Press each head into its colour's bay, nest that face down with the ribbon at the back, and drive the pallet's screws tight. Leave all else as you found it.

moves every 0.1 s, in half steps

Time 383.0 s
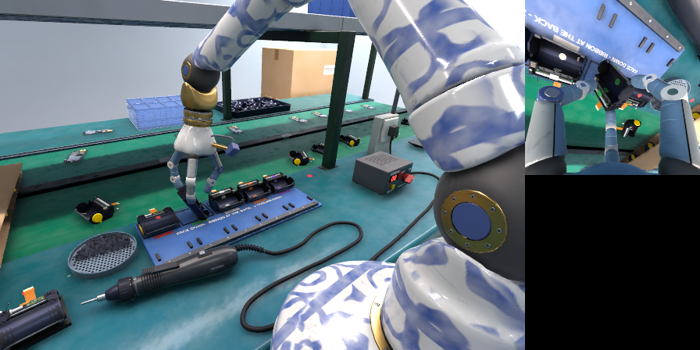C526 R462577385486598485419480445060t500466646i536518647m464517646e526471354

R527504490474500528500
R529506488474502528500
R531508484474502528500
R531512484474502528500
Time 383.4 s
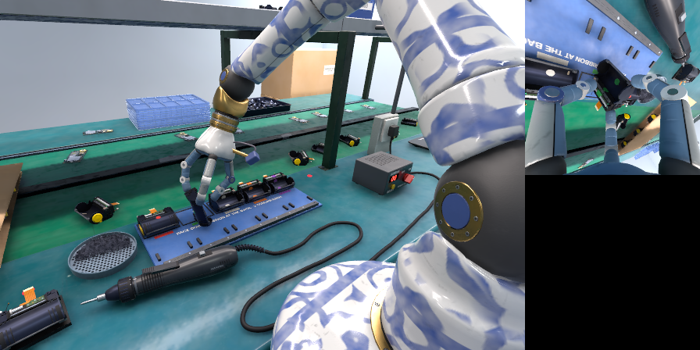C526 R467578382467589468425455451060t500466646i536518647m464517646e540475361

R531514484474502530500
R531514482476500528500
R527514484478500524500
R523512484481502519500
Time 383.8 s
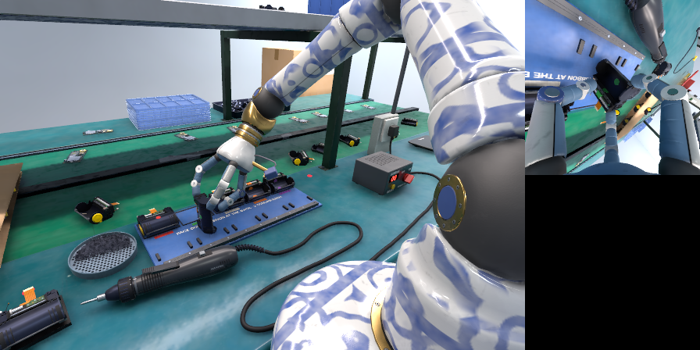C526 R473579378450574455436433462060t500466646i536518647m464518646e555483368

R515510489487502515500
R510506493491500509500i492498498m508498499
R506504496
R502504498
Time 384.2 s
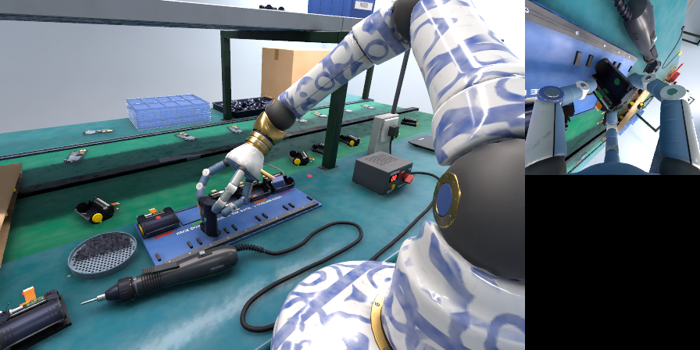C526 R475580377444566450441426467060t500466646i535517646m465519646e561488370

R500502498500500500500
hold
hold
R498504498498502506500
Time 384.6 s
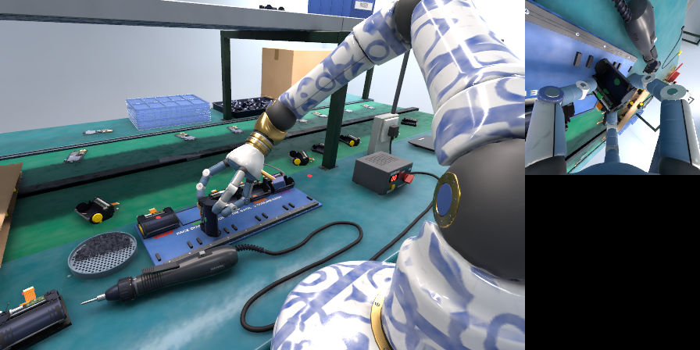C526 R475581376444566450441426467060t500466646i535517646m465519646e561488370

R496506494497506510500
R496504494497508512500
R494502494499508510500
R496502496499506508500
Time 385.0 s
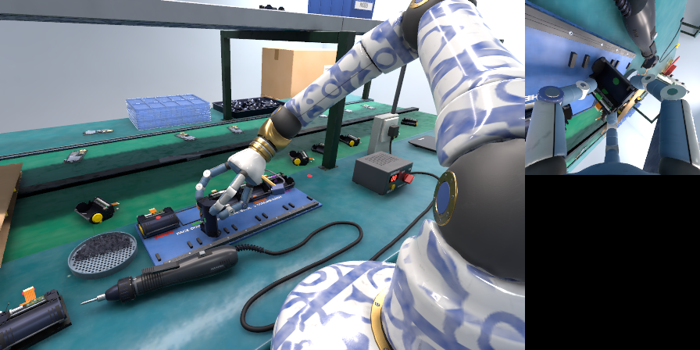C526 R474581376437561452446421471059t500466646i534517646m465519646e566491371

R498502498498504506500t500497501i497502501m503500500
hold
Ri497503501m504500500
Ri496502500m505499500
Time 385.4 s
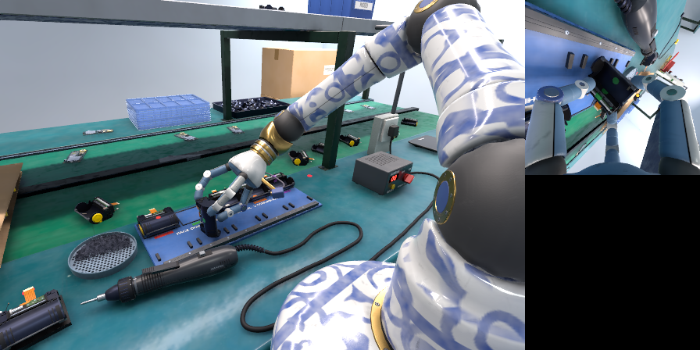C526 R473581375434559453448419473062t500463647i535519647m465519647e568492371

R500500500i495501500
Rm506499500
Ri494500499m506498499
Rm507498499
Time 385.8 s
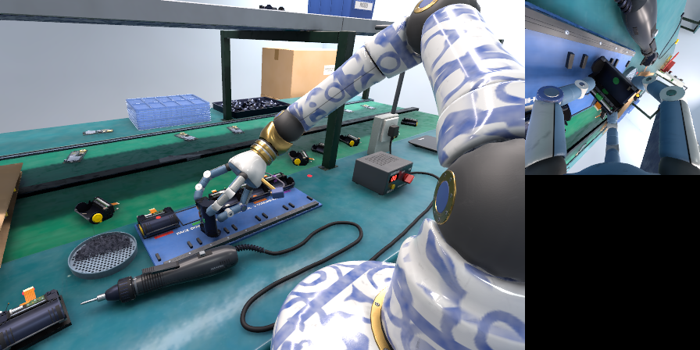C526 R473581375434559453448419473062t500463647i534520647m465520647e568492371

R498500498i494499499
Ri494499499m508497499
Ri493499499
hold
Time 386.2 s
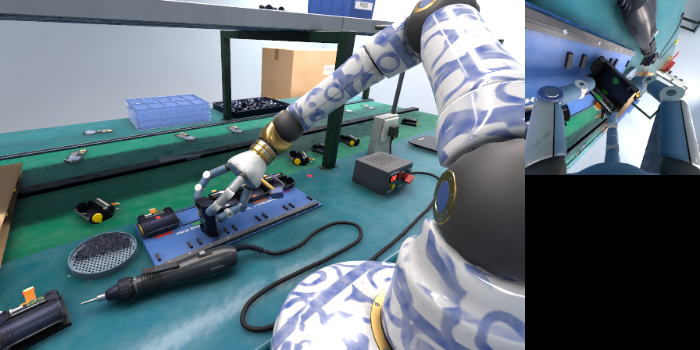C526 R473581375434559453448419472061t500463647i534519647m466519647e567492371

Rm509497498
Rt500494500i498502499m503500499
Rt500489500i504505499m498503499
Ri505506499m496504499
Ri505506499m495505499
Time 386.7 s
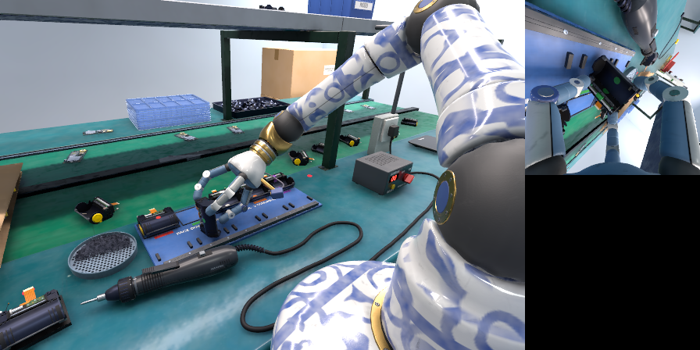C526 R473581375434559453448419473071t500454647i537523646m464521646e567492371

Ri505502500m495503500
Ri503500500m496501500
hold
Ri501499500
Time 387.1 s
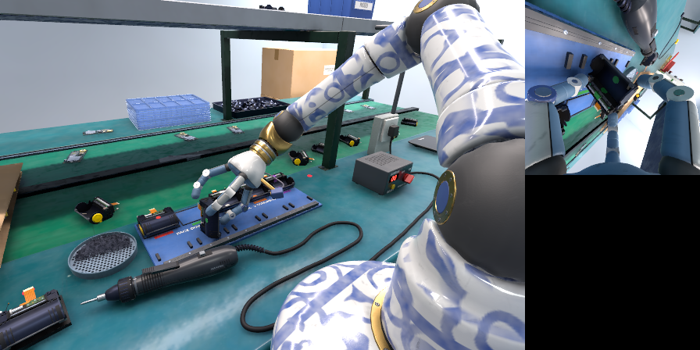C526 R473581375434559453448419473079t500452647i541525646m460524646e567492371

hold
hold
hold
hold
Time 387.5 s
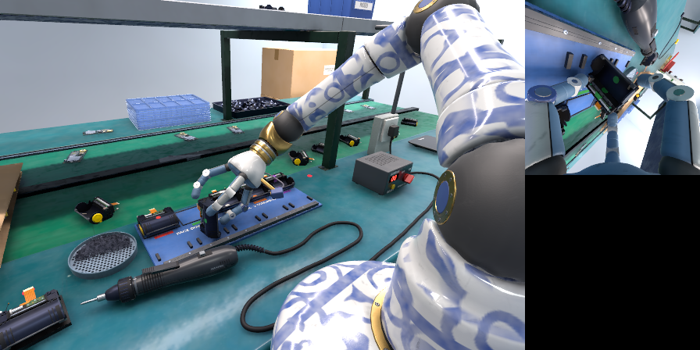C526 R473581375434559453448419473079t500452647i541524646m459524646e567492371

R513488509t500498500i502501500m498501500
R521476517502502496500t500497500i503501500m497502500
R515460511509512483500
R498452498518522469500
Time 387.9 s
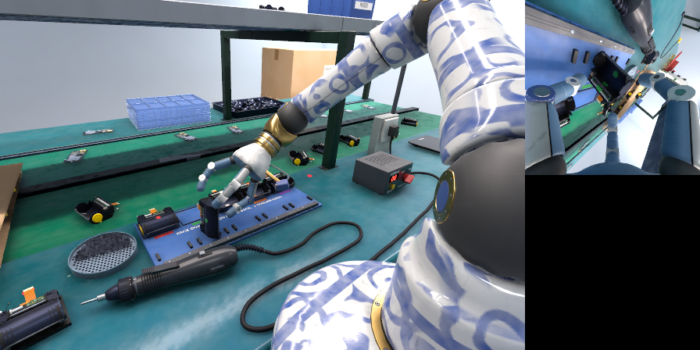C526 R476577378436563457443423473084t500450647i543525646m457525646e568486368

R487450489521528460500
R481454487521530458500
R479462487523530458500
R479468485523530456500
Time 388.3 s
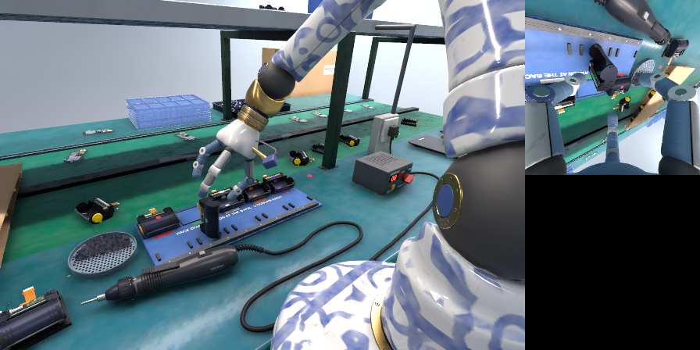C526 R473569376452585480418448477085t500449647i544525646m456526646e552462349

R479474485523530458500
R479482487523530458500
R479488487523530456500
R477494488523530456500
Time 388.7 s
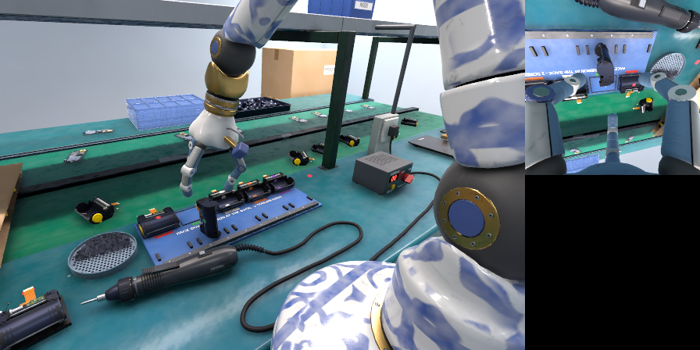C526 R470566373478598503403479490085t500449647i544525646m456526646e533453332

R477502486523530456500
R479508487523530456500
R479516489523530454500
R479522489525530454500
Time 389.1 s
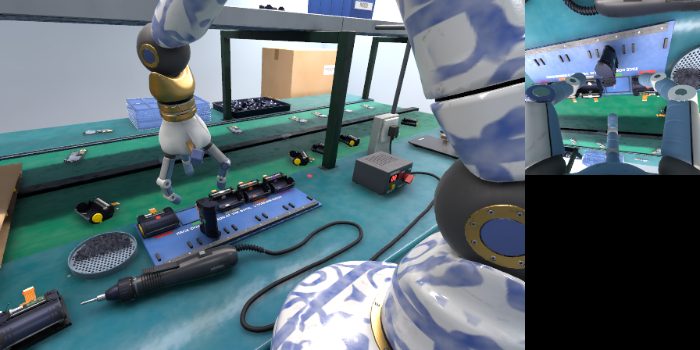C526 R467566372507598519400505508085t500449647i544525646m456526646e516457326

R479528487525530456500
R479532487523530458500
R483532489521528460500
R485530491518522467500
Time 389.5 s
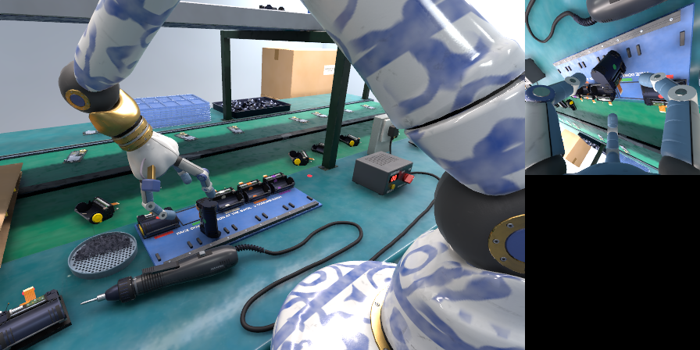C526 R464572369545585529413534534085t500449647i544525646m456526646e496470324

R490522495512516477500
R494514496509510485500
hold
R500502498
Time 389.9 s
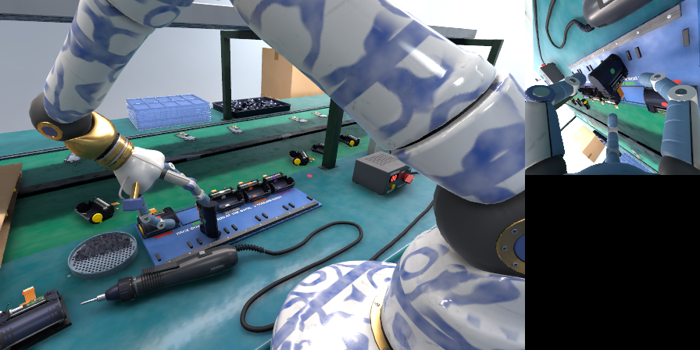C526 R462575368557576531420542544085t500449647i544525646m456526646e487479324

R502500500500500500500
hold
R500500500
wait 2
R508510501503494492500t500503500i498499500m502498500
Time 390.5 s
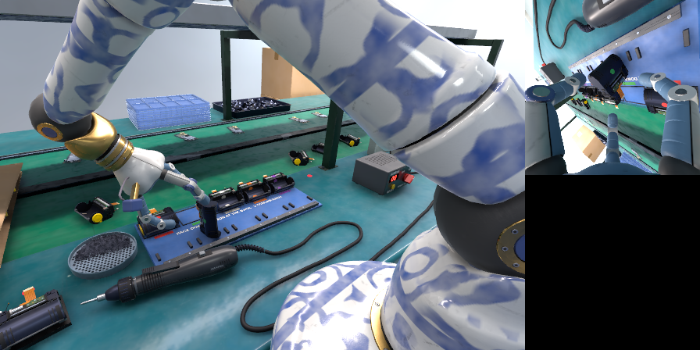C526 R463575368557576531420542544085t500449647i544525646m456526646e487479324

R518522501507488481500i495498500m504497500
R520526501509486479500t500502500i498499500m502499500
R518524503509488483500t500503500i495498500m504498500
R516518505505494490500t500501500i501500500m499500500
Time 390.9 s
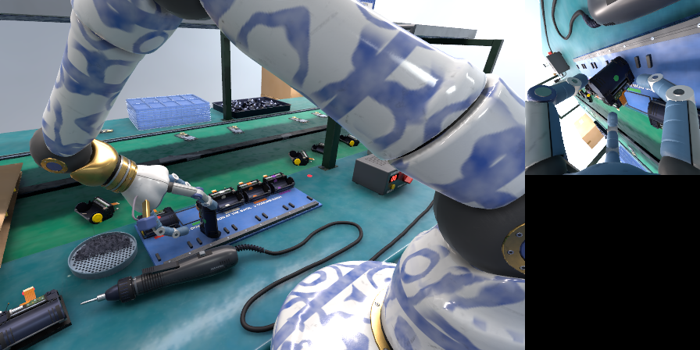C526 R467580369563566541423550539078t500453647i540523646m460523646e483484321

R515514507t500499500
R510508505t500499500
hold
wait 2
R500500500t500506500i495498500m505498500
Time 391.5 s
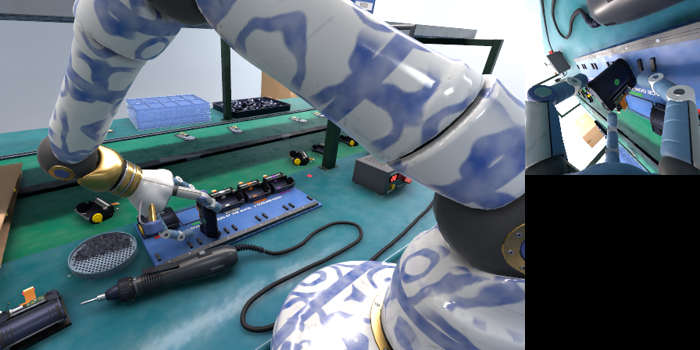C526 R468582370564565541423551539080t500452647i542524646m458524646e483484322

R502502502t500511500i490495500m510495500
Rt500503500i496498500m504498500
Rt500505499i492496499m508496499
Rt500504499i495497499m507496499
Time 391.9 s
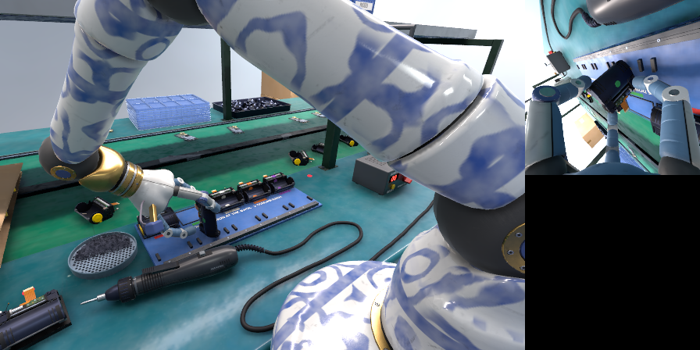C526 R469582370564565541423551539068t500457647i535520646m463522646e483485322

Rt500507499i494496499m508495499
Rt500507499i496497499
Rt500507499i497498500m507494499
Ri498499500
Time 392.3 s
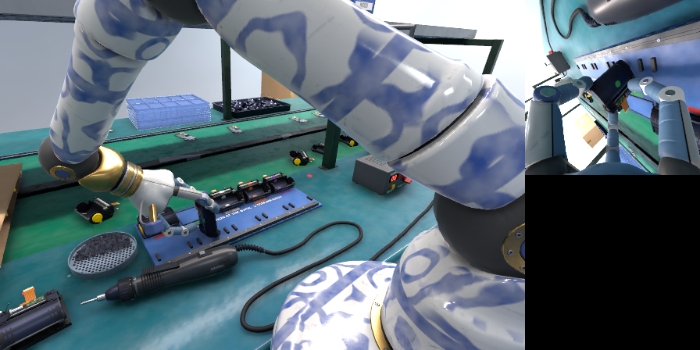C526 R469582370564565541423550540061t500459646i529517645m464522646e483485322

hold
hold
R498490506496500506500
R497480512491502513500
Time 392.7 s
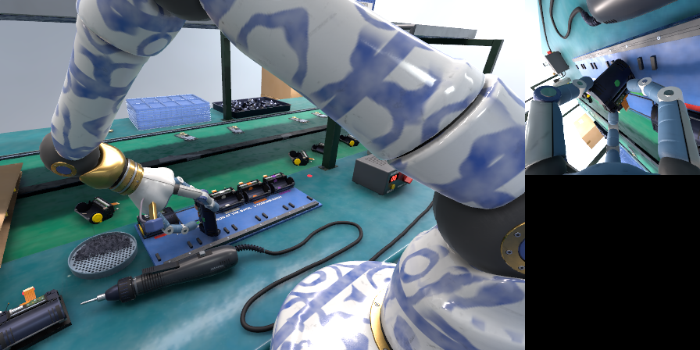C526 R468581371563566541423550539060t500460646i528516645m465522646e484484322

R493480521485506521500m507493499
R492486527484508527500m505492499
R490490529482508531500
R492490529482508531500
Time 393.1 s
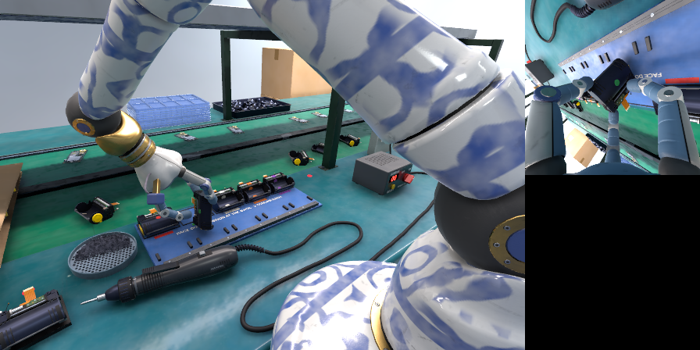C526 R466579376549583528416538538059t500460646i528516645m466522647e491477328

R492490529482508531500m505492498
R494492530482506531500
R496494530482506531500m505491498
R498496528482506531500
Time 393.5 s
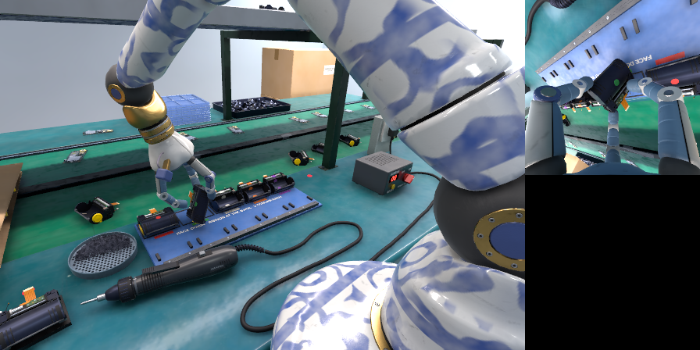C526 R464578381531594514411523539059t500460646i528516645m466521646e500473335

R498500528482504531500
R500504528482502531500
R502506528482502531500
R502506526482500533500
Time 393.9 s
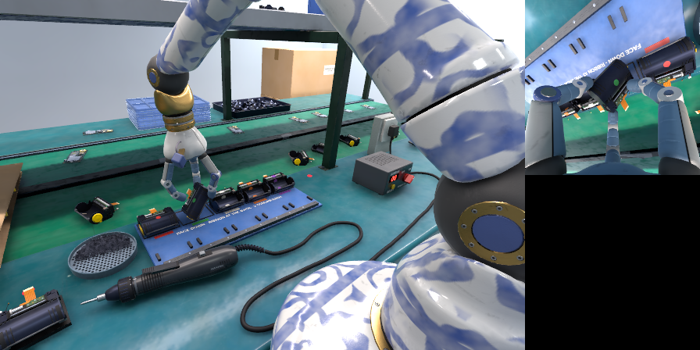C526 R463579387509600501408508539060t500460646i528516645m465521646e510471343

R504510524482500533500
R505514520482500531500
R507516514480500529500
R507518512478500530500m505492498
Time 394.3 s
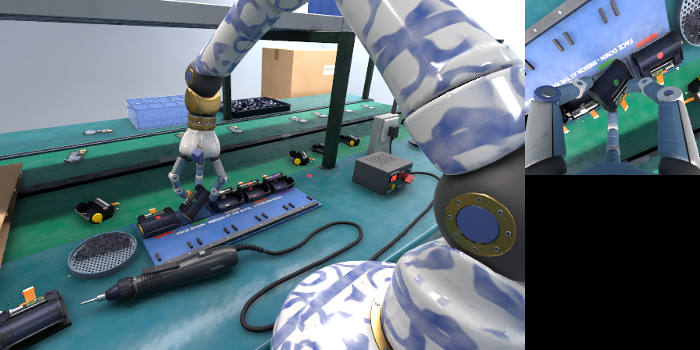C526 R463581390487598487408493539060t500460646i528516645m465521646e520473352

R507520510478500532500
R507520508480500529500
R506516504482500525500
R506514504485500521500
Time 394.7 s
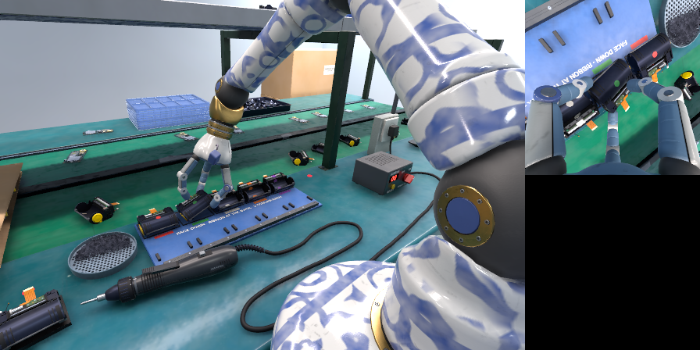C526 R463585391468591474411480541060t500460646i528516645m465521646e531479362

R504510504489500517500
R502508502493500511500
hold
hold
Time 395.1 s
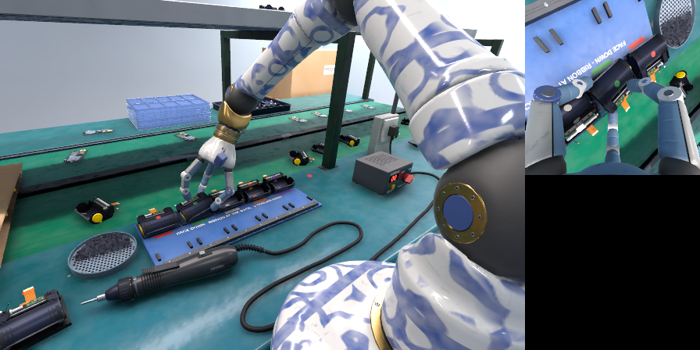C526 R464586391462588470412476542060t500460646i528516645m465521646e535482366

hold
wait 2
R500504498495506508500
R502510496489512519500t500505499
R502512498485512521500
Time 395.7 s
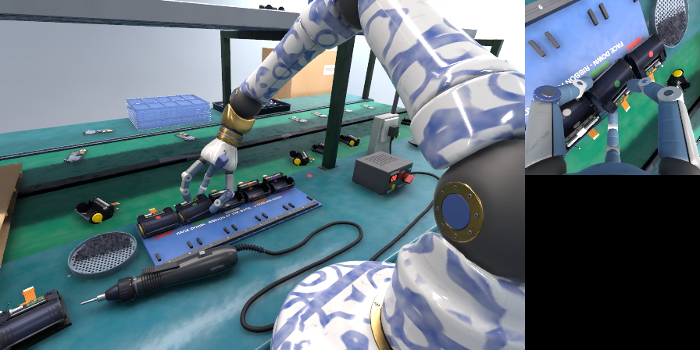C526 R463587391456584469416473546060t500460646i528516645m465521646e539484368

R502510500487508519500
R500508502491504515500
R502506500493502511500
hold
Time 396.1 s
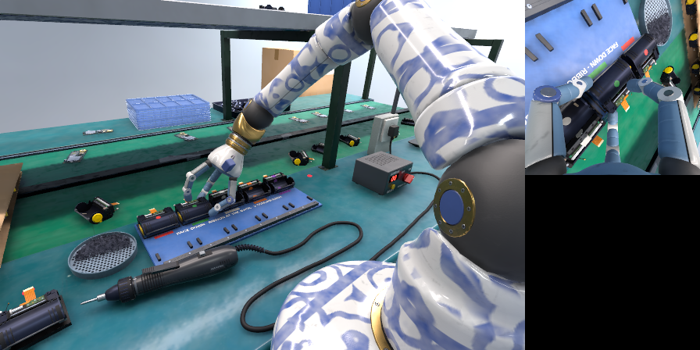C526 R463588391446576464421468552060t500460646i528516645m465521646e545489371

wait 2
Rt500504499m504494499
Rt500501500m501498500
Rt500499500m499500500
Rt500498500i501501500m499500500
R500500500t500498500i502501500m498501500
Rt500497500i503502500m498501500
Rt500495500i507504500m496502500
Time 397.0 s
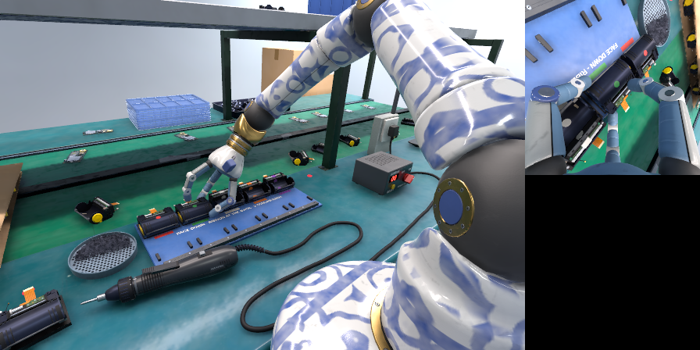C526 R463588391445575464421468552065t500457646i529517645m463522646e546490372

Rt500496500i509505501
Rt500498500i508505501m499500500
hold
hold
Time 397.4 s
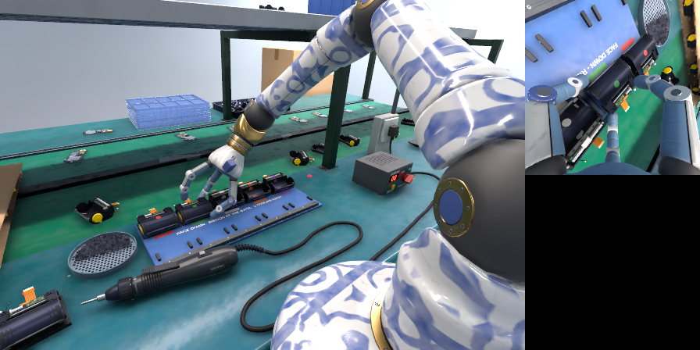C526 R463588391445575464421468552075t500454646i539523646m460523646e546490372

Ri502501500
R500498500
hold
R500496500
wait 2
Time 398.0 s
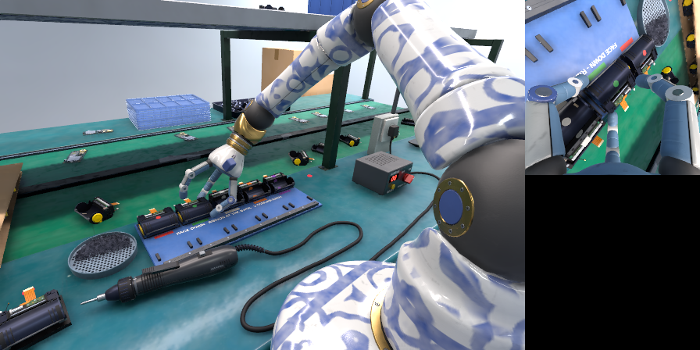C526 R463588391445575464421468552076t500454646i540523646m460523646e546489371

hold
R511484507500498500500t500495500i504502500m495502500
R521468513504494496500
R517458513511484483500t500496500m496502500
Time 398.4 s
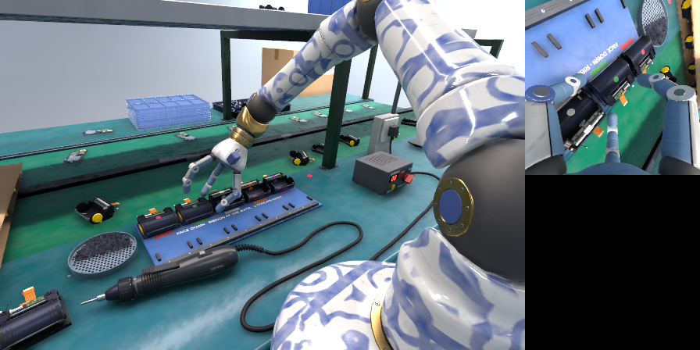C526 R466584393448577464419468549084t500449646i543525646m457524646e546487370

R504460506516472469500
R496464502519466463500
R496468500521464460500
R496472500523464460500
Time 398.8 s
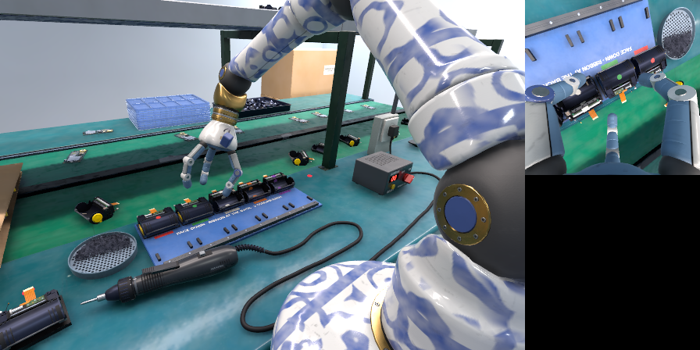C526 R467577393478592467404486524085t500449646i543525646m456525646e533481364

R494478500523464458500
R494486498523466460500
R494490498523466460500
R494494496523464458500
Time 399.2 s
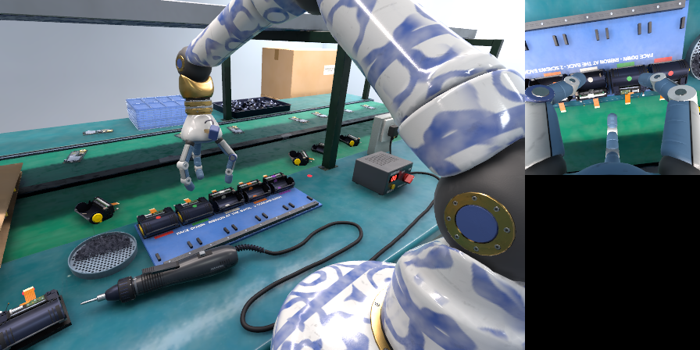C526 R467575394508598479400508502085t500449646i543525646m456525646e518479357

R494500496521464458500
R494504498523464460500
R496506498523464460500
R496510496523464460500
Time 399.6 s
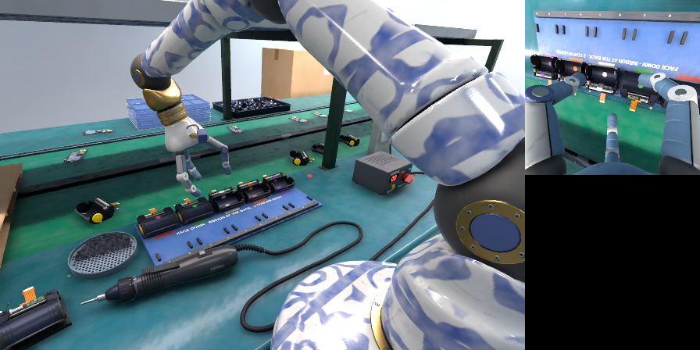C526 R468575394540591504411540478085t500449646i543525646m456525646e505483351

R496516496523464460500
R496522496523464460500
R496526496523466460500
R498526496520470465500
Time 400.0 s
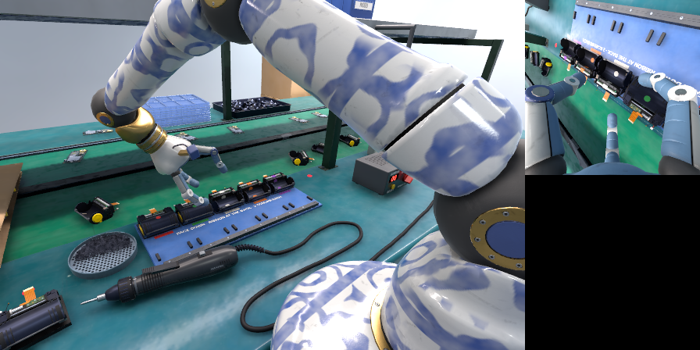C526 R468580394560575530433567467085t500449646i543525646m456525646e493489344

R500522496516474471500
R500518496513480479500
R498512498509486487500e483516491
hold
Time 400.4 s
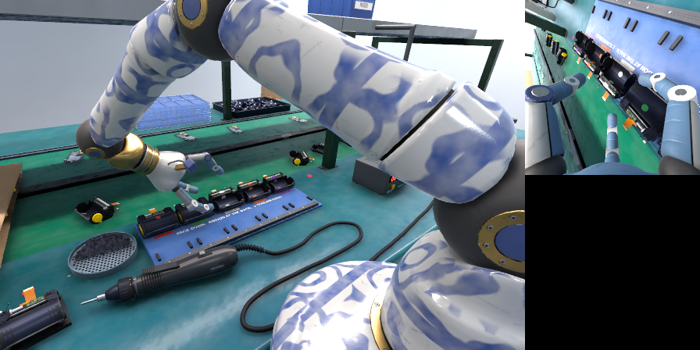C526 R468582394564564543447577465085t500449646i543525646m456525646e487493339

hold
R500500498500500500500
hold
hold
hold
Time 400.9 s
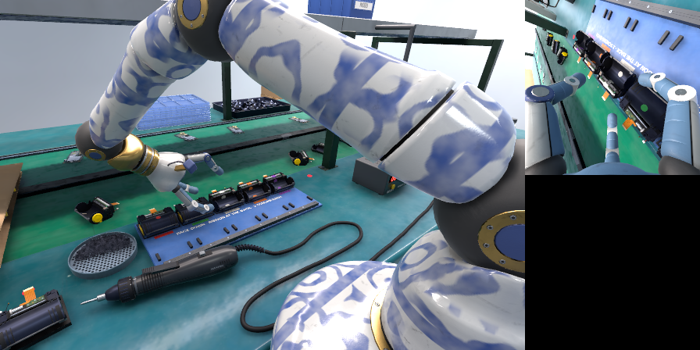C526 R468583394564563544447577465085t500449646i543525646m456525646e487494339

R516516503500498498500t500502500i498499500m502499500
R528530506500496498500t500506500i493496500m507496500
R529530508t500501500i498499500m502499500
R519518509500498500500t500505500i494497500m506497500
